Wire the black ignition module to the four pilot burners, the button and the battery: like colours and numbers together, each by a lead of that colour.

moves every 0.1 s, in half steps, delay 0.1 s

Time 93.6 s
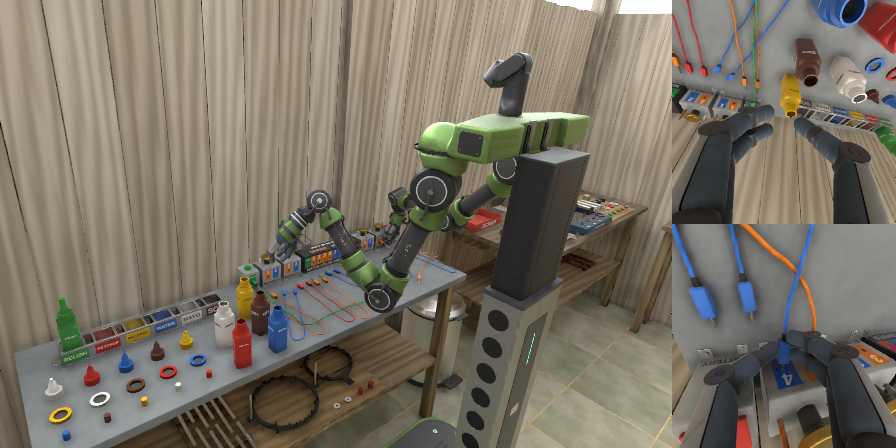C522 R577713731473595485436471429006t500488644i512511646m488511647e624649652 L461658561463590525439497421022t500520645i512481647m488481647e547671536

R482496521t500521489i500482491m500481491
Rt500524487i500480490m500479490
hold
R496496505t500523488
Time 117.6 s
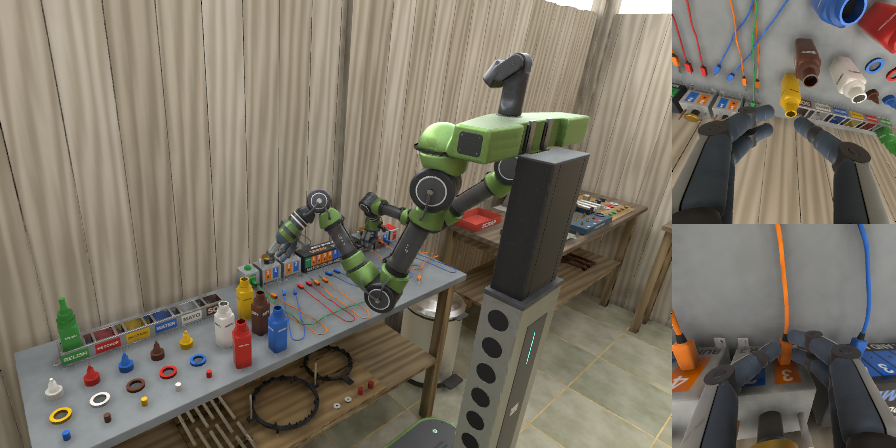C522 R550714710487599493434486426008t500488643i512513646m488514646e608648641 L461658561463590525439497421022t500520645i512481647m488481647e547671536

Rt500490502i500508500m500506500
Rt500493502m500505501
Rt500498501i500502501m500502501
hold
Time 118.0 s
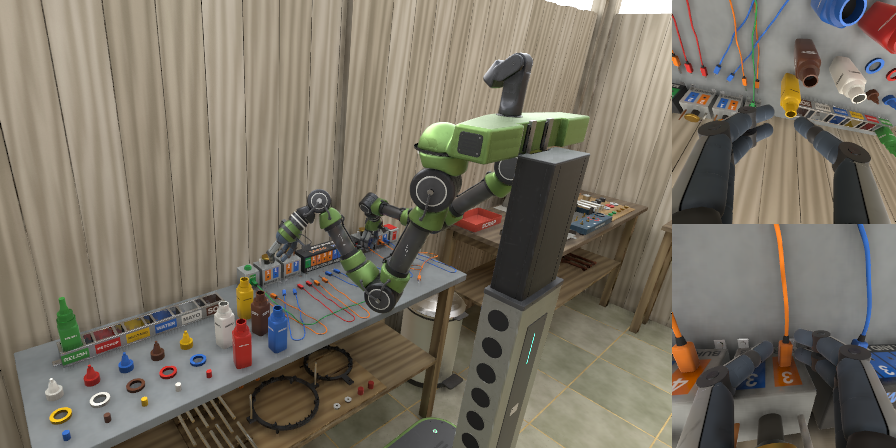C522 R550714710487599493434486426023t500479646i512520647m488520647e608648641 L461658561463590525439497421022t500520645i512481647m488481647e547671535

R505486497i500499500
R511468496
R527454497
R551448502
R576456516503500500500
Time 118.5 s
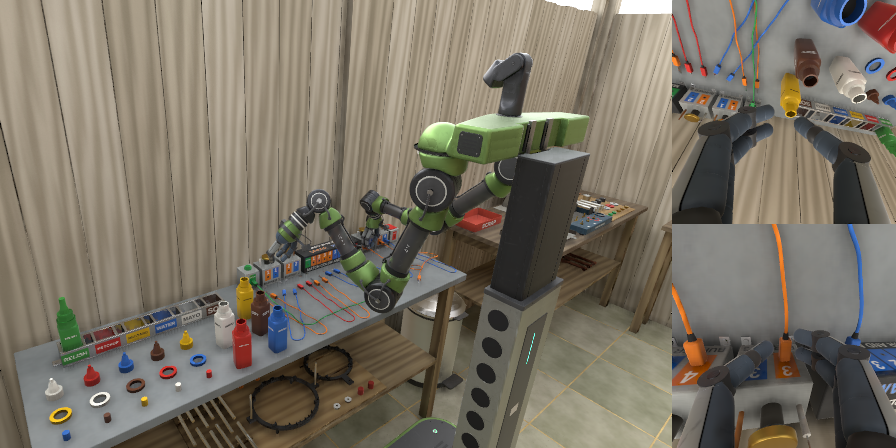C522 R552709710487599493434486426022t500480646i512519647m488519647e611651640 L461658561463590525439497421022t500520645i512481647m488481647e547671536

R599474536504502498500
R613490553505502497500
R618498563507504495500
R619500564508502497500
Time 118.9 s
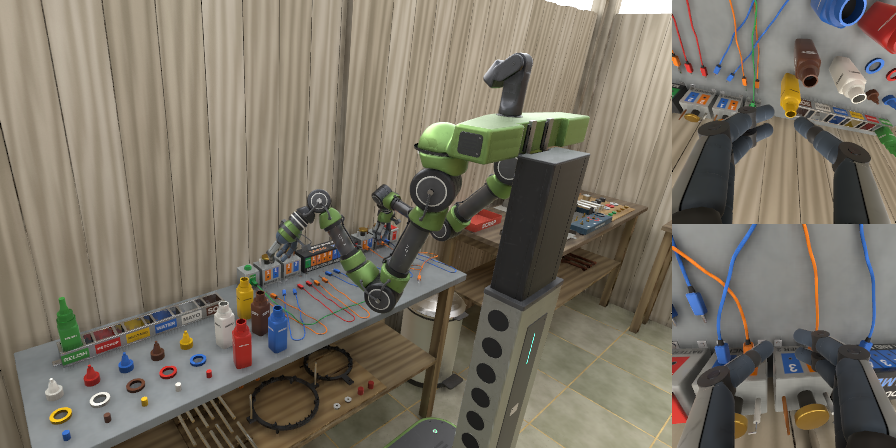C522 R569704716488599496433488426022t500480646i512519646m488519647e621656640 L461658561463590525439497421022t500520645i512481647m488481647e547671536

R618500563508502497500
R613498559507502498500
R603498552505504497500
R582500542
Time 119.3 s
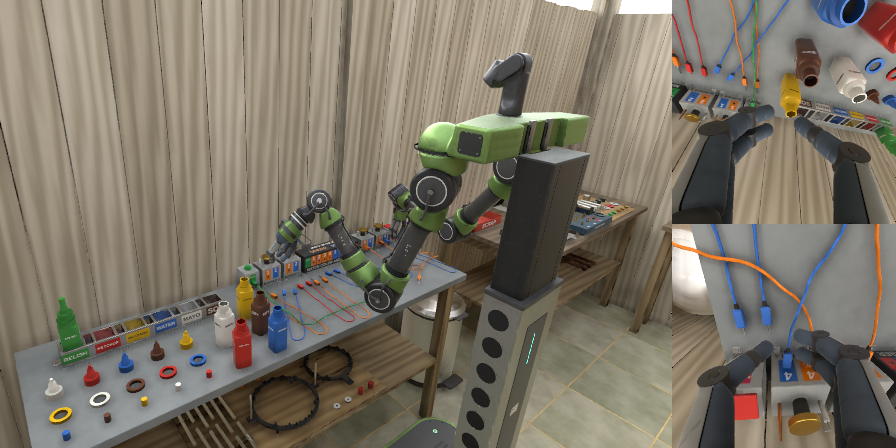C522 R589704727489599500432493427022t500480646i512519646m488519647e629659641 L461658561463590525439497421022t500520645i512481647m488481647e547671536

R559500530504502498500
R534498516
R516498506
hold
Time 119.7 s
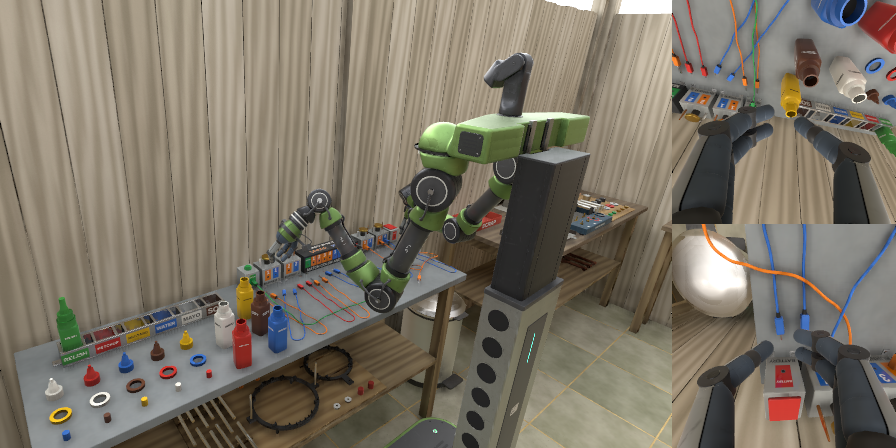C522 R599705733490599502431494428022t500480646i512519646m488519647e632659642 L461658561463590525439497421022t500520645i512481647m488481647e547671536

hold
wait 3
R500498497
hold
hold
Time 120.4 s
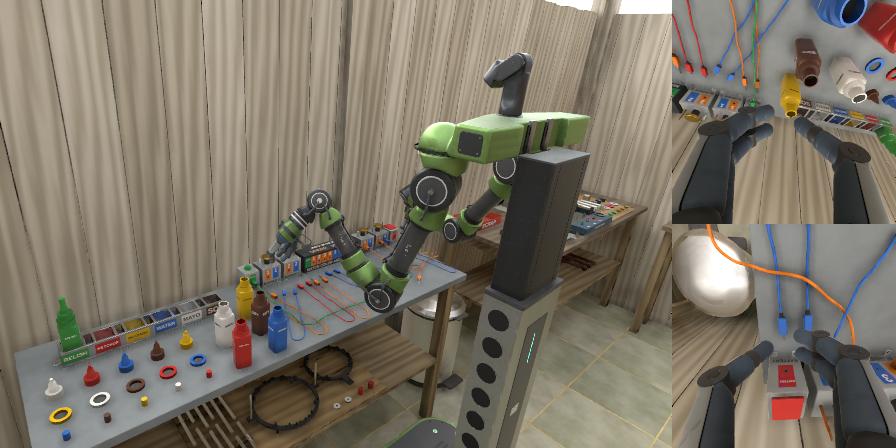C522 R599705733490599502431495428022t500480646i512519646m488519647e632659642 L461658561463590525439497421022t500520645i512481647m488481647e547671536

hold
R500516497
R500532497
R500552497
R500558497
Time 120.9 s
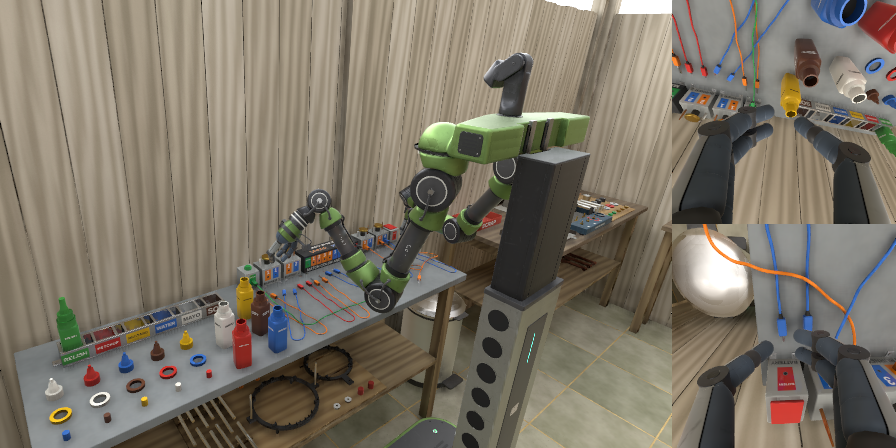C522 R599709733490600502431495428022t500480646i512519646m488519647e632659642 L461658561463590525439497421022t500520645i512481647m488481647e547671536

R501560498
R501554498
R501544498
R503534497
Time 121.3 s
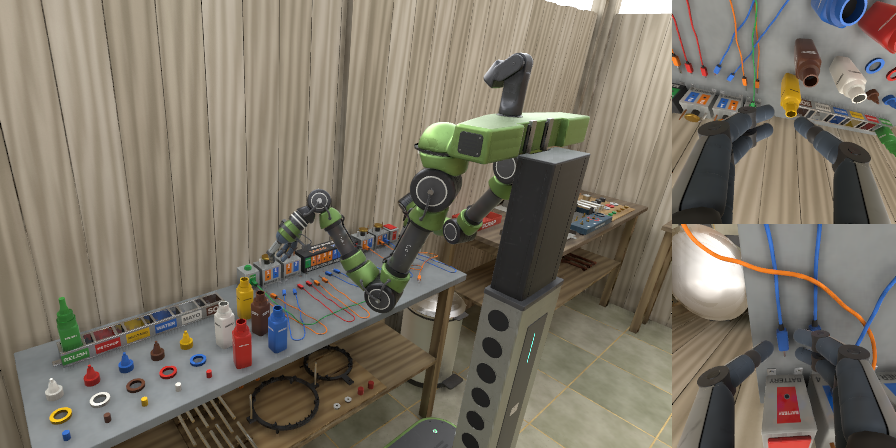C522 R599718733490600502431495428022t500480646i512519646m488519647e632659642 L461658561463590525439497421022t500520645i512481647m488481647e547671536

R503520497
hold
hold
hold
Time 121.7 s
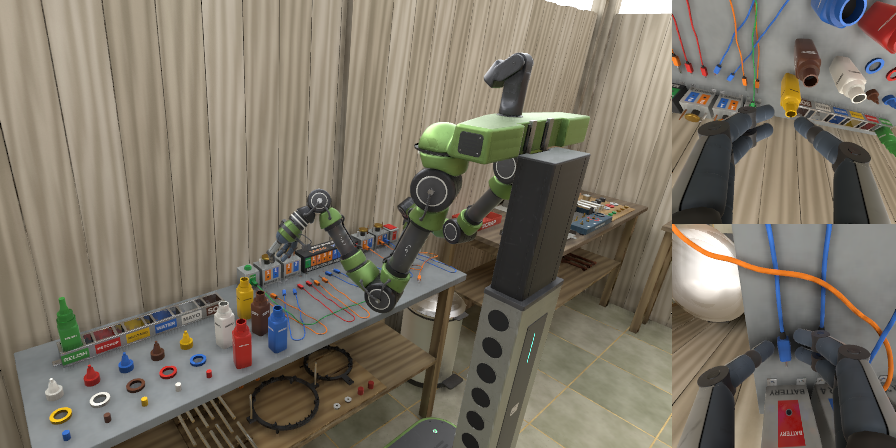C522 R599721733490599503431495428021t500480645i512519646m488519647e632659642 L461658561463590525439497421022t500520645i512481647m488481647e547670536

Rt500503500i500496500m500495499
Rt500504500i500495500m500494499
hold
Rt500504500i500495500m500495500
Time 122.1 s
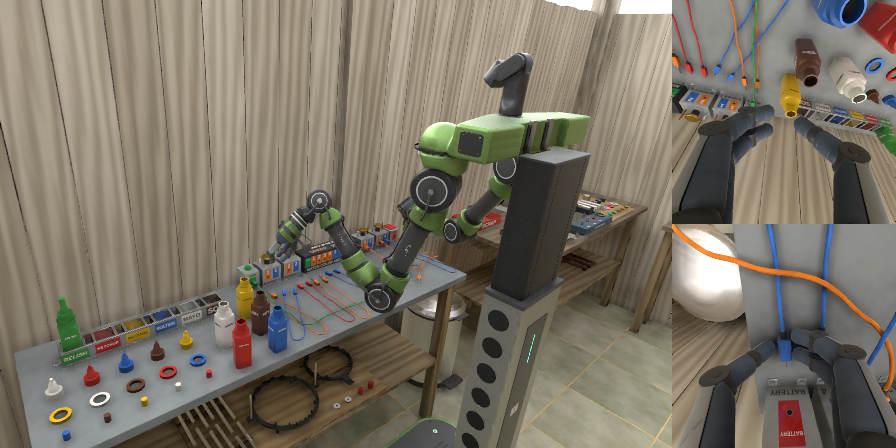C522 R599721733490600503431495428015t500483645i512515647m488515646e632659642 L461658561463590525439497421022t500520645i512481647m488481647e547671536

Rt500504500i500495500m500496500
Rt500504500i500495500m500496500
Rt500501500i500499500m500499500
Rt500510496i500492497m500493497
Rt500520490i500485493m500485493
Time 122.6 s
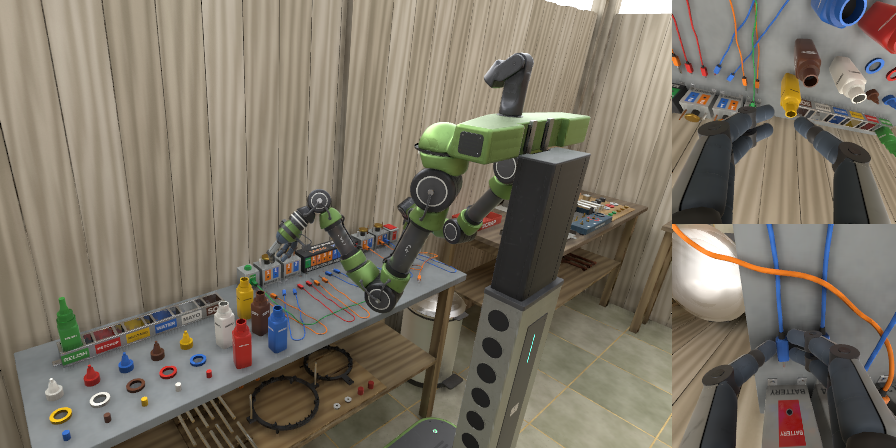C522 R599721733490600503431495428010t500484645i512512647m488512647e632659642 L461658561463590525439497421022t500520645i512481647m488481647e547671536

Rt500526486i500480490m500480490
R501502496t500524487
R504490495
R507476492
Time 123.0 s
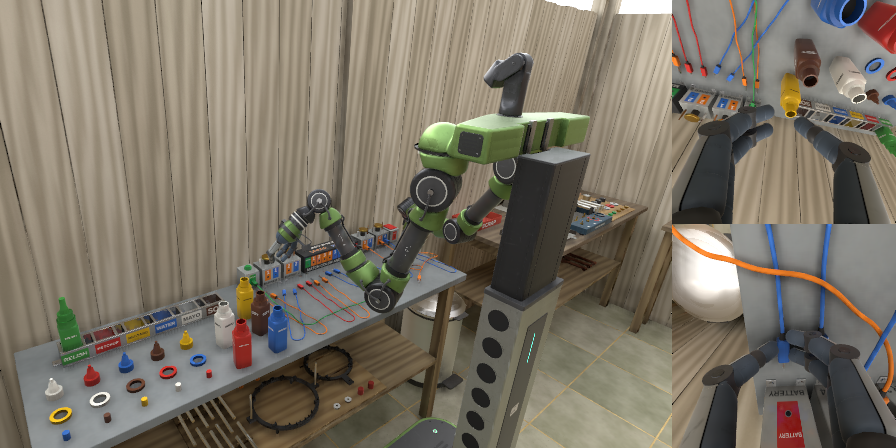C522 R599722732490600502431495428007t500487644i512511646m488511646e632660642 L461658561463590525439497421022t500520645i512481647m488481647e547671536

R512458489t500521490i500482492m500482492
R515450486t500516493i500486494m500486494
R515454486
R512466489
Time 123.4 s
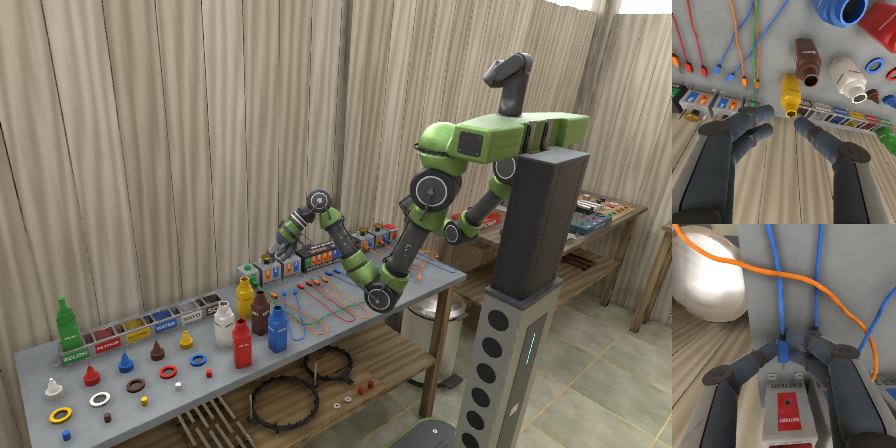C522 R601715731490599502431495428007t500486644i512511646m488511646e634661639 L461658561463590525439497421022t500520645i512481647m488481647e547671536

R507480492t500516493
hold
R501496498
hold
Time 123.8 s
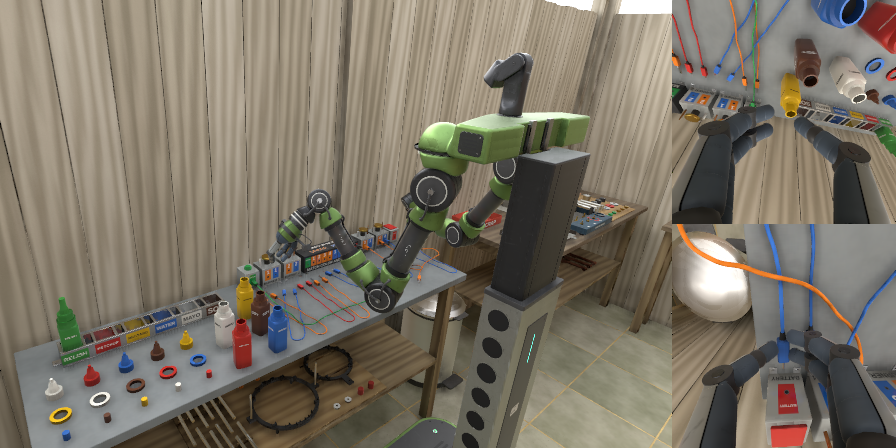C522 R602712730490599502431495428007t500486644i512511646m488511646e634662639 L461658561463590525439497421022t500520645i512481647m488481647e547671536

hold
R494476500501494498500
R486452501501490498500
R473416503503482497500
R466392505504478495500
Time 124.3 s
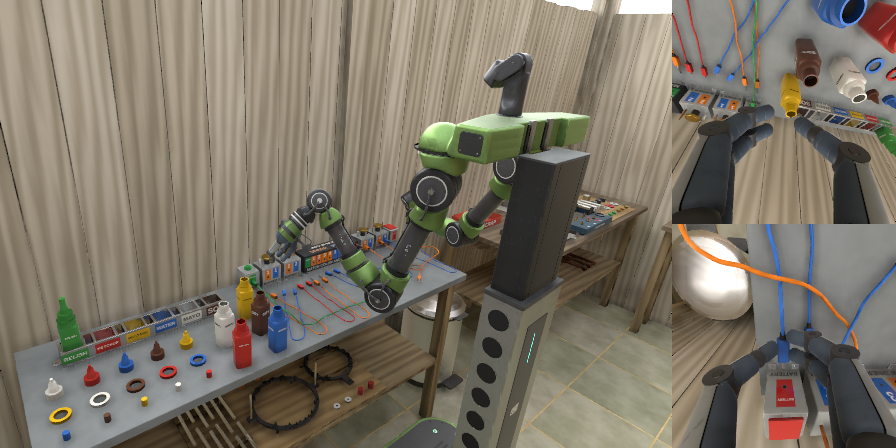C522 R600707730491600502434496425007t500486644i512511646m488511646e633661640 L461658561463590525439497421022t500520645i512481647m488481647e547671536

R461370506505476497500
R459360507507476495500
R464356505507480495500
R469354505507486495500
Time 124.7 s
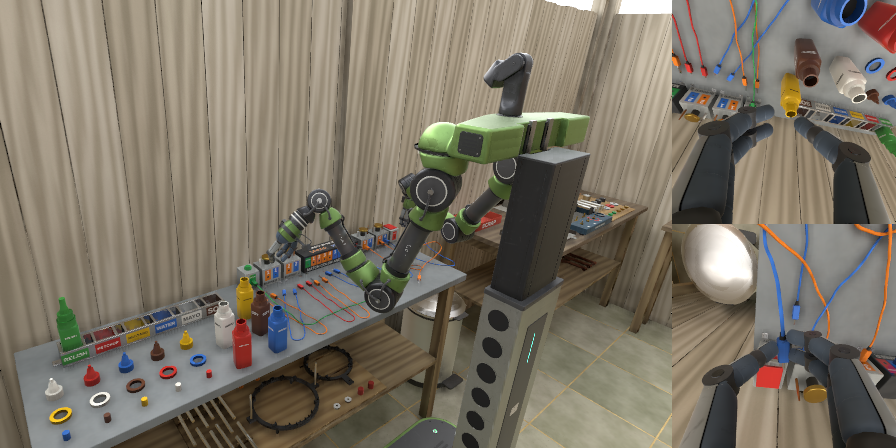C522 R593685732493600505445500416007t500486644i512511646m488511646e628657644 L461658561463590525439497421022t500520645i512481647m488481647e547671536

R475354505508492497500
R478354504510498495500
R478352504512500492500
R479352503516500490500
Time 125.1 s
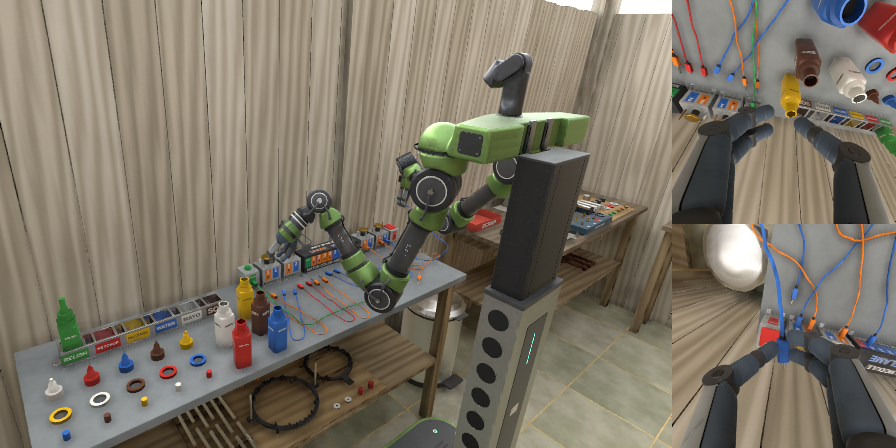C522 R588659733496599510449506414007t500486644i512511646m488511646e621649651 L461658561463590525439497421022t500520645i512481647m488481647e547671536

R480352501520500489500
R482352500523500486500
R483352498524500484500
R486352498526500485500
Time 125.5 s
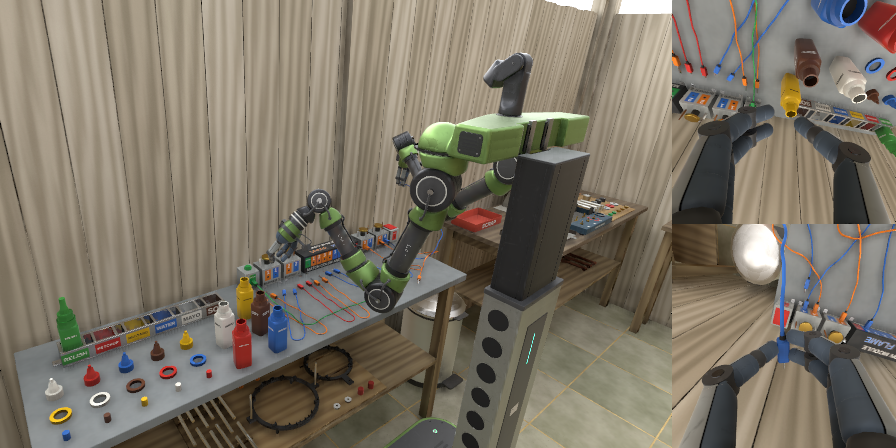C522 R585633734503598522450520416007t500486644i512511646m488511646e611639655 L461658561463590525439497421022t500520645i512481647m488481647e547671536

R490352496526500485500
R494354498527500484500
R497360495524500484500t500518492i500483492m500484493
R500368494523500486500t500520491i500481491m500482492
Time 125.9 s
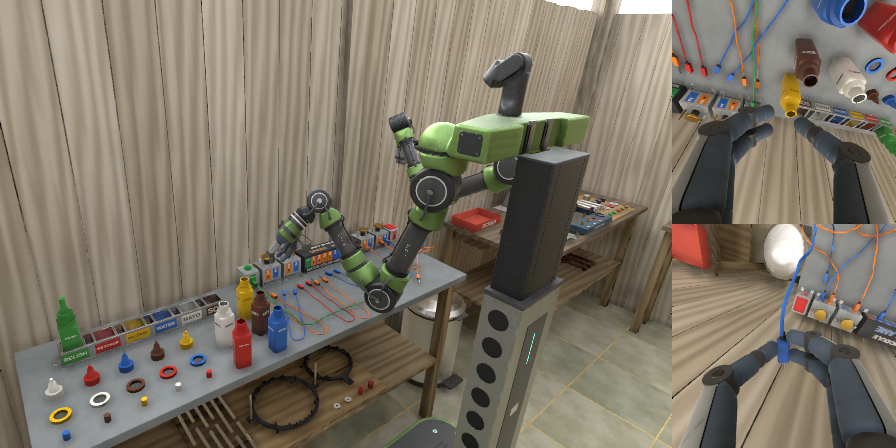C522 R583605734513591539453540421007t500486644i512511646m488511646e603628658 L461658561463590525439497421022t500520645i512481647m488481647e547671536

R501380496518500489500t500523488i500479489m500480490
R503392497515500492500
R503404497512500492500t500522489
R503410497511500494500
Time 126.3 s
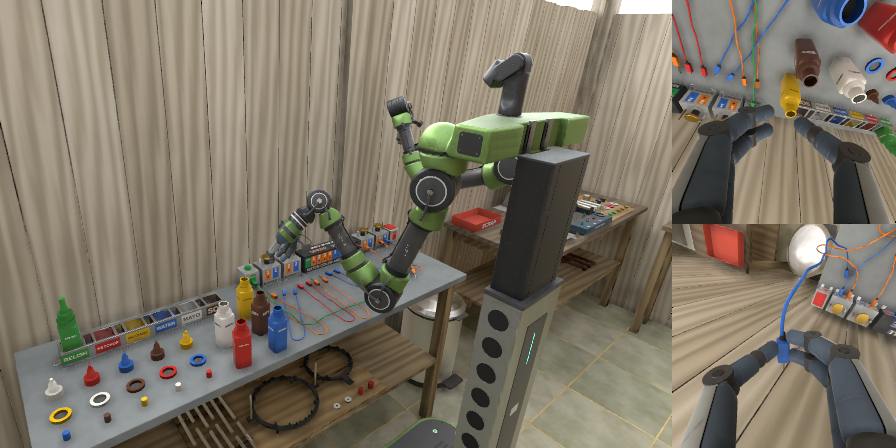C522 R583587734518587547456549425007t500487644i512511646m488511646e597618660 L461658561463590525439497421022t500520645i512481647m488481647e547671535

R501410498508500497500t500520491i500481491m500482492
R501410498507500498500t500515494i500485493m500487494
R503422497
R503438497
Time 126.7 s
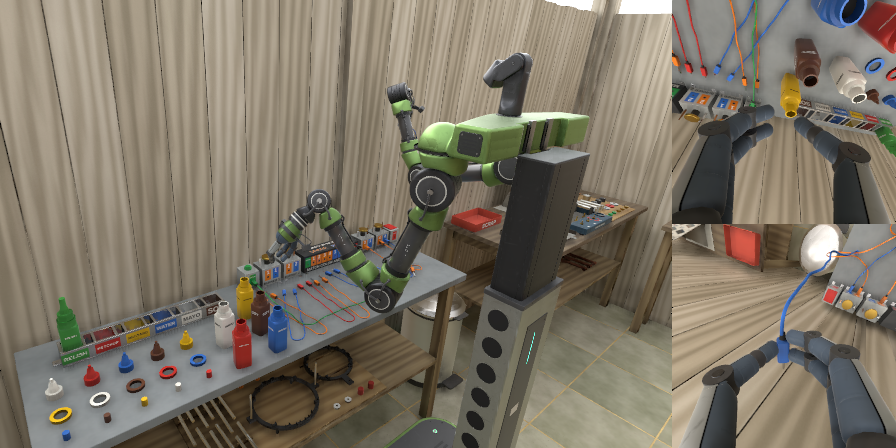C522 R582571734520584551457554428007t500486644i512511646m488511646e593607662 L461658561463590525439497421022t500520645i512481647m488481647e547671535

R504464498
hold
R504496498
hold
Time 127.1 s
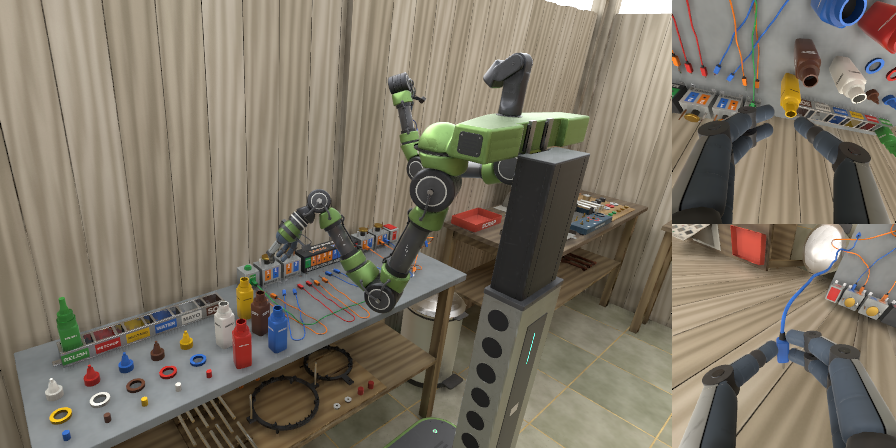C522 R583565734520584551457554428007t500486644i512511646m488511646e593604662 L461658561463590525439497421022t500520645i512481647m488481647e547671535

hold
hold
hold
R504498498
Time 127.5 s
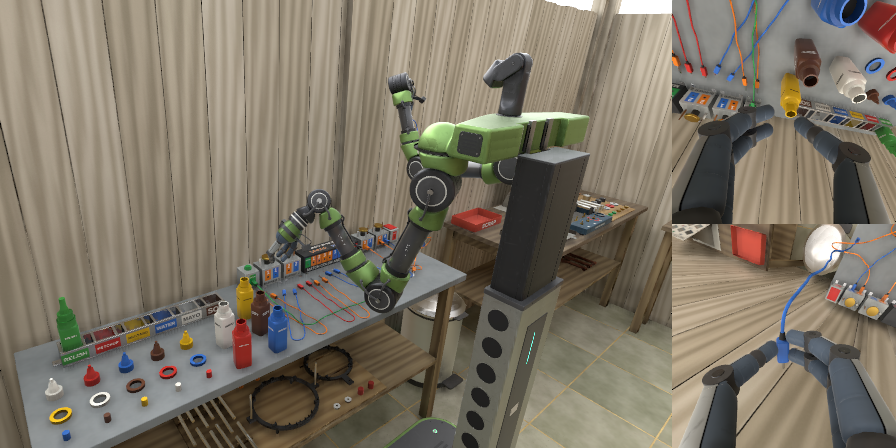C522 R583565734520584551457555428007t500486644i512511646m488511646e593604662 L461658561463590525439497421022t500520645i512481647m488481647e547671536

hold
hold
hold
hold
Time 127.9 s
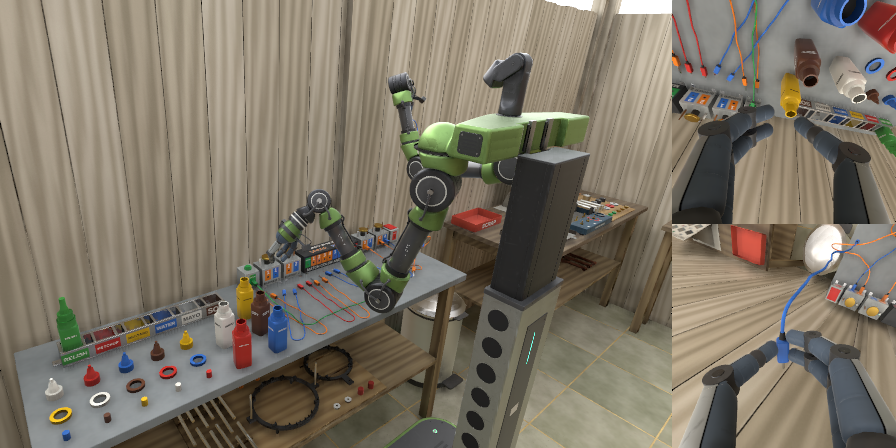C522 R583565734520584551457555428007t500486644i512511646m488511646e593604662 L461658561463590525439497421022t500520645i512481647m488481647e547671535

hold
hold
hold
hold
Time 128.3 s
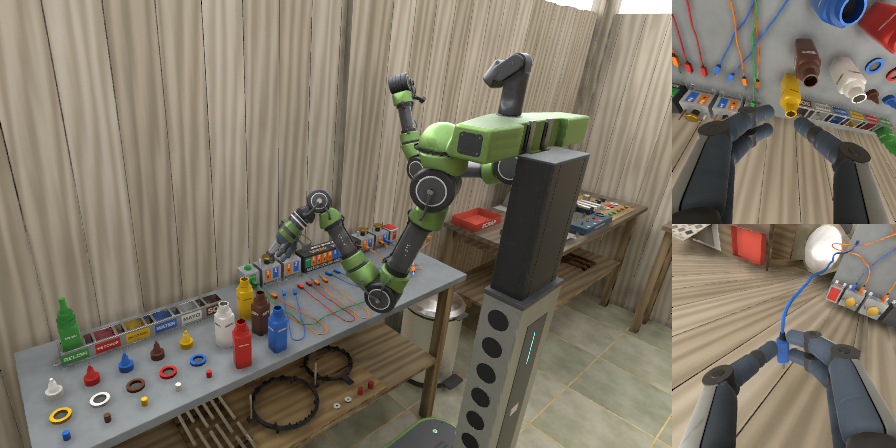C522 R583565734520584551457555428007t500486644i512511646m488511646e593604662 L461658561463590525439497421022t500520645i512481647m488481647e547671535

hold
hold
hold
hold
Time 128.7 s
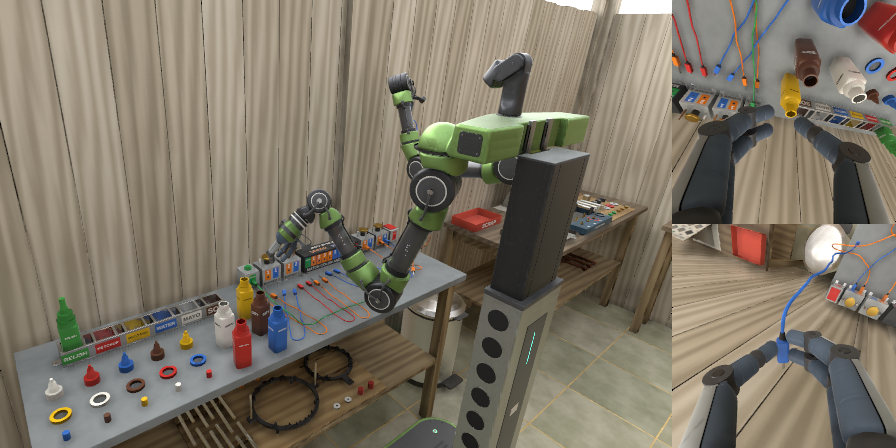C522 R583565734520584551457555428007t500486644i512511646m488511646e593604662 L461658561463590525439497421022t500520645i512481647m488481647e547671535

R491496479502498504500
R476494461505494510500
R459488435509488514500
R446486419511486518500
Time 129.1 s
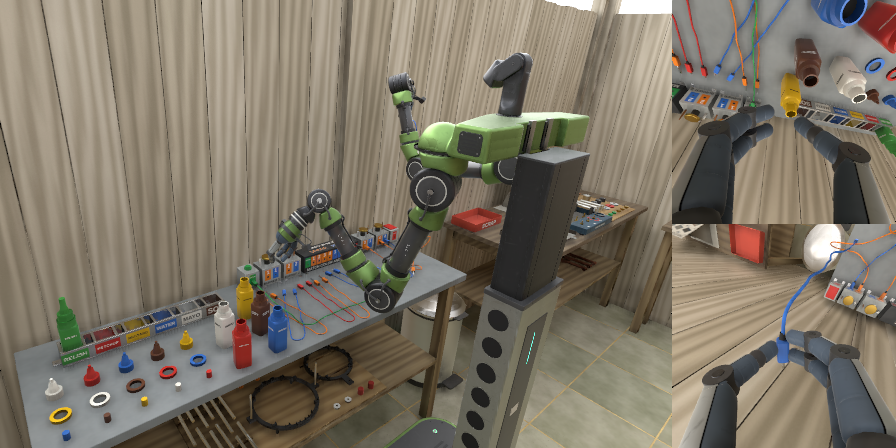C522 R580565730516583553457554428007t500486644i512511646m488511646e590605659 L461658561463590525439497421022t500520645i512481647m488481647e547671535

R441484409511482520500
R439484405511478520500
R442486405511472520500
R445486405510468522500
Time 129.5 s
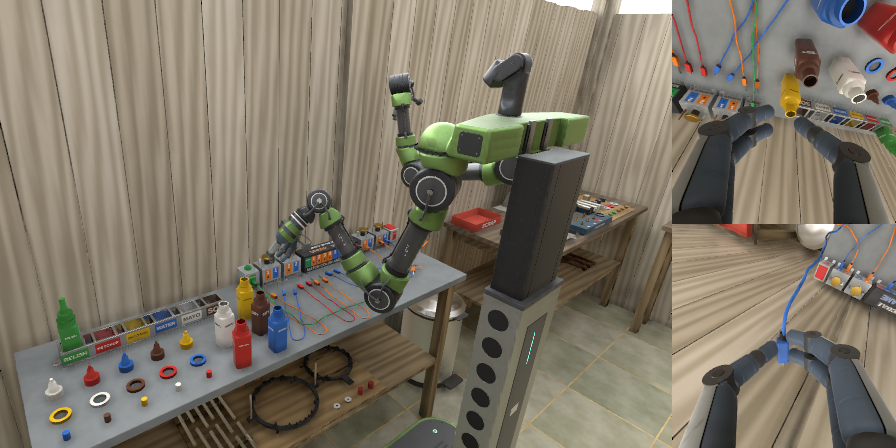C522 R569562714500580560459555427007t500486644i512511646m488511646e583609650 L461658561463590525439497421022t500520645i512481647m488481647e547671536

R450488409509464521500
R454488413507462519500t500517493i500484492m500486494
R457490418506460518500t500516494i500485493
R459490419506460518500t500517493i500484492
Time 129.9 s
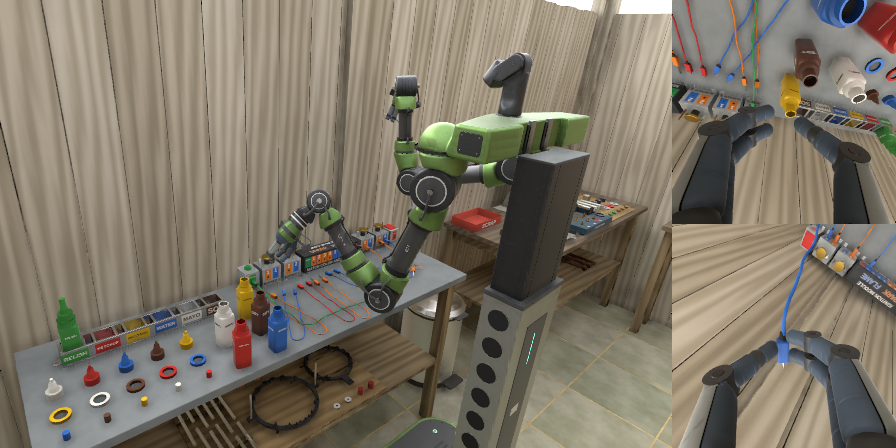C522 R559560699477575562469555422007t500486644i512511646m488511646e579612641 L461658561463590525439497421022t500520645i512481647m488481647e547671536

R459490419504460517500t500516493i500485493m500487494
R459490416504460517500
R460490415503460518500
R460492412503460518500
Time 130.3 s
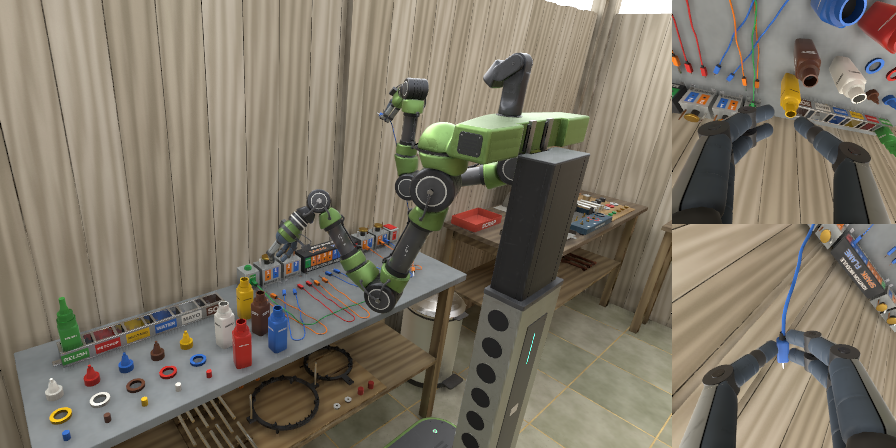C522 R550558684455570556483555418008t500486645i512511646m488511646e577615635 L461658561463590525439497421022t500520645i512481647m488481647e547671536

R458492411503460518500
R458492411501458517500
R461492416500458518500
R469492426498458517500t500517492i500484492m500486494
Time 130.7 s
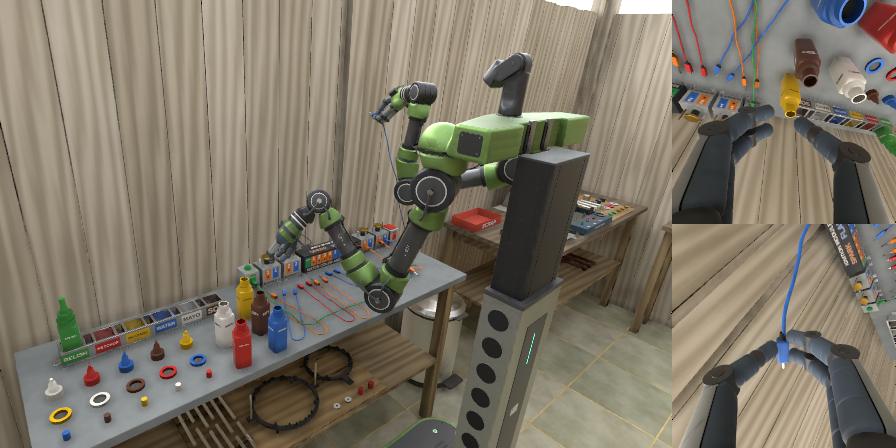C522 R542557668436563543498555416008t500486645i512511646m488511646e576617629 L461658560463590525439497421022t500520645i512481647m488481647e547671536

R480494440497458516500t500520491i500482491m500484493
R494492455498458514500t500517493i500484493m500486494
R506494471498462511500t500519491i500482491m500484493
R512496484498470509500t500522489i500480489m500482491
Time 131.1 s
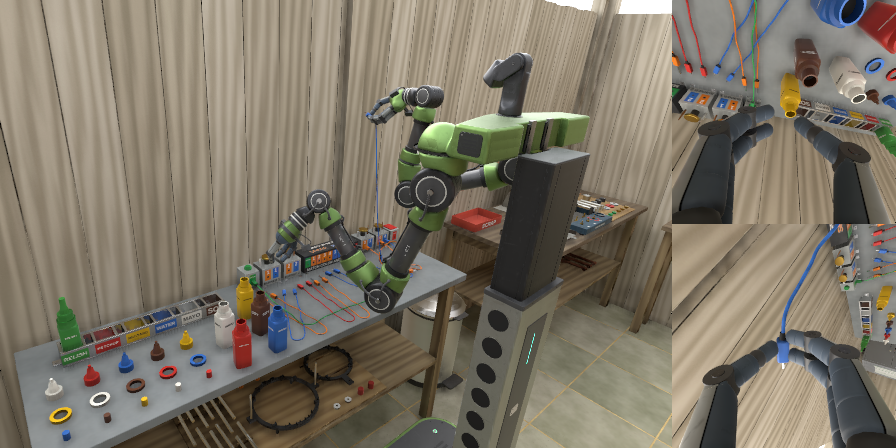C522 R537556657421557525513555417007t500486644i512511646m488511646e578619633 L461658560463590525439497421022t500520645i512481647m488481647e547671536

R512498492498480506500t500523488i500479489m500481491
Rt500521490i500481490m500483492
Rt500515494i500485493m500487495
Rm500487494
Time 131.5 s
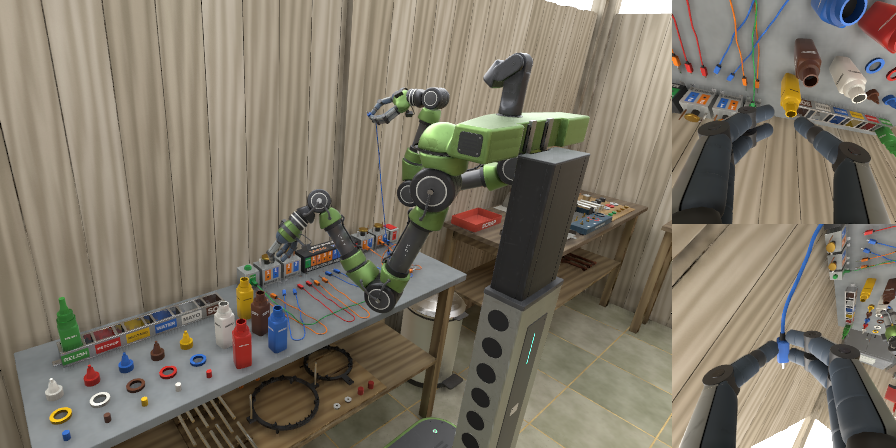C522 R538555656417554515521554419007t500486644i512511646m488511646e581620637 L461658561463590525439497421022t500520645i512481647m488481647e547671536

hold
hold
R504498501
R505498504
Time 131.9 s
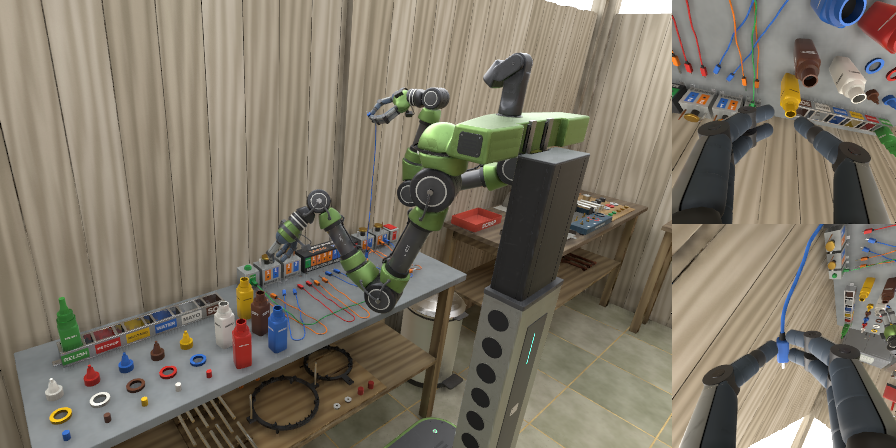C522 R538555656417554515521554419007t500486645i512511646m488510646e581620637 L461658560463590525439497421022t500520645i512481647m488481647e547671536

R505496504
hold
hold
hold
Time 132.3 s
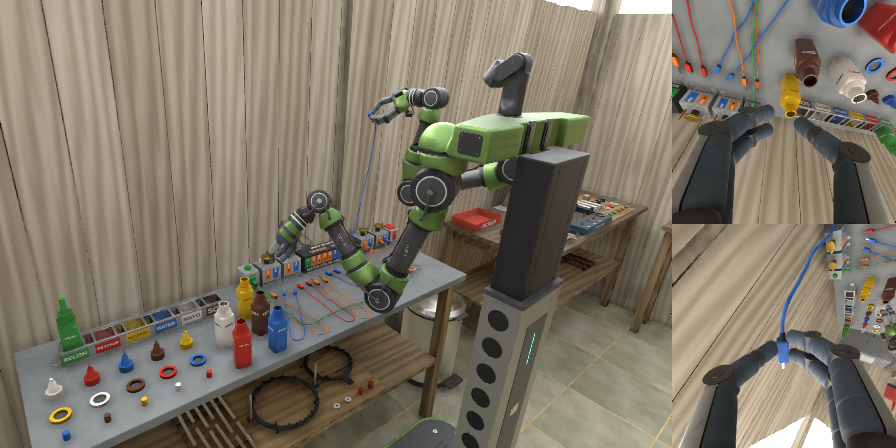C522 R538555656417554515521554419007t500486645i512511646m488510646e581620638 L461658561463590525439497421022t500520645i512481647m488481647e547671536

hold
hold
hold
hold
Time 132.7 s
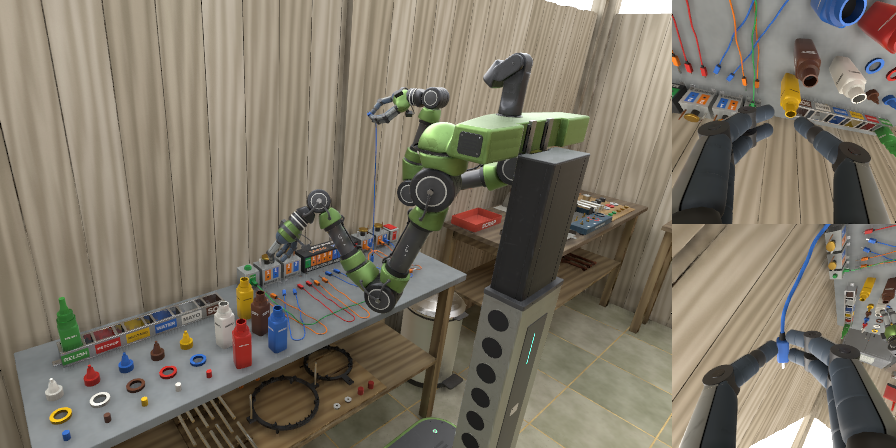C522 R538555656417554515521554419007t500486645i512511646m488510646e581620638 L461658561463590525439497421022t500520645i512481647m488481647e547671536

hold
hold
hold
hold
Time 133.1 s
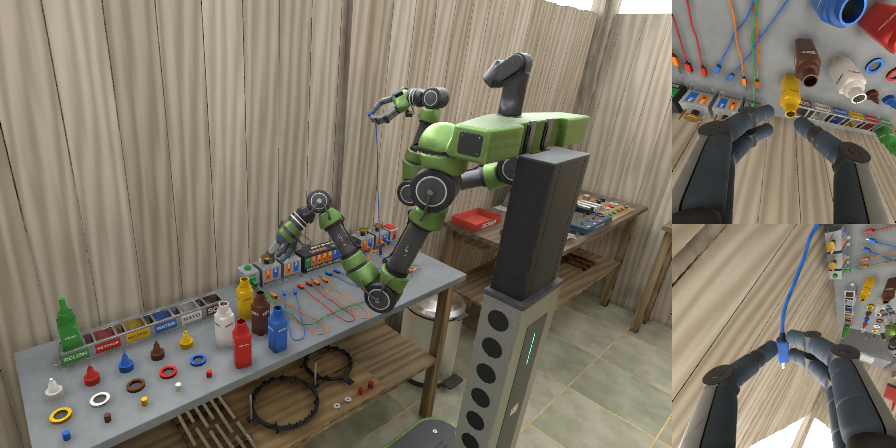C522 R538555656417554515521554419007t500486645i512511646m488510646e581620638 L461658561463590525439497421022t500520645i512481647m488481647e547671536

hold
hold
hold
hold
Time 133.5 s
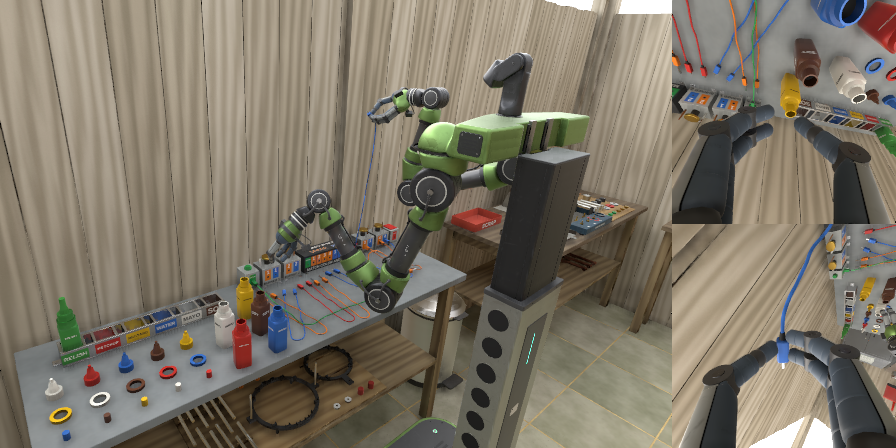C522 R538555656417554515521554419007t500486645i512511646m488510646e581620638 L461658561463590525439497421022t500520645i512481647m488481647e547671536

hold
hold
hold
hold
